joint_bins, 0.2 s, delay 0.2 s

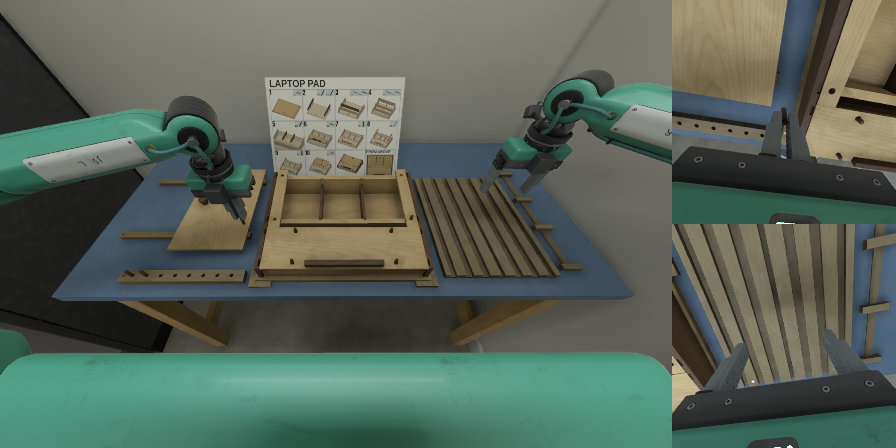R joints 116 68 -114 105 -81 88 36, 541 -417 128, 0 0 -100, -1 -100 0, 90. L joints 95 54 -89 124 -85 93 70, 469 223 114, 0 0 -100, 0 -100 0, 7. Torso joints 586. Base. Head 0 52. Camera 130 -1 505, 62 0 -79, 0 -100 0

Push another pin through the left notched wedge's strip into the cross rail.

128 128 128 128 128 128 128 208 126 117 128 121 126 127 132 0 128 128 128 128 128 128
